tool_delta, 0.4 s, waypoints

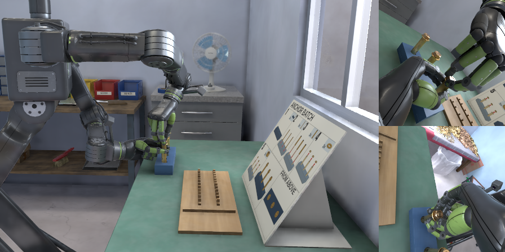R -80 329 1200, -3 100 -2, -56 -3 -83, 9, tips 8 35 123, 25 58 124, 6 60 125, -10 42 56, -22 42 50. L -78 363 1198, 97 14 -22, -22 1 -98, 8, tips 15 -36 123, 23 -58 125, 6 -60 125, -10 -43 56, -22 -42 51. Base. Camera 441, 0 23 97, 100 -2 0

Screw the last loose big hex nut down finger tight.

R502500504501499501492t510513495i498493497m500492496r500500500l500500501 L497499495501499500492t500489495i499507497m499507497r500501500l501501501 B500500500
